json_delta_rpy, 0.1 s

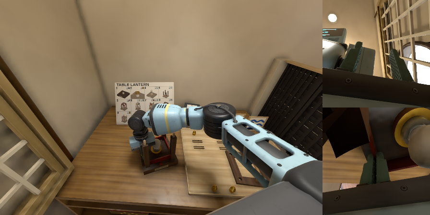R 465 -57 914, -19 -3 -98, 1 -100 3, 4. L 118 266 1051, 48 5 88, 4 100 -7, 52. Base. Camera 103 -26 1455, 78 -25 -57, -30 -95 0

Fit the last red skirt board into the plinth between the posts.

{"right": {"position": {"x": -0.6, "y": 0.3, "z": 0.2}, "rotation": {"roll": 0.1, "pitch": 0.2, "yaw": 0.0}, "grip": 0.14}}
